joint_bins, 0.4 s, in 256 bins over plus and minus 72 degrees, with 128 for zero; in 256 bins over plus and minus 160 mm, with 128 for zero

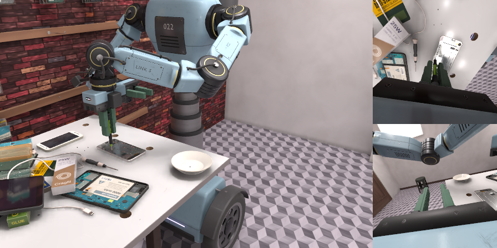R joints 27 31 -54 113 -66 36 -70, 325 69 119, -5 100 0, 100 5 -1, 28. L joints 64 16 -51 73 55 -109 137, 541 126 79, 0 0 -100, -100 -7 0, 14. Torso joints 193. Camera 1041 752 427, -75 -54 -39, -58 81 0

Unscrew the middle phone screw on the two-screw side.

128 128 128 128 128 128 128 66 137 133 111 127 143 137 47 0 128
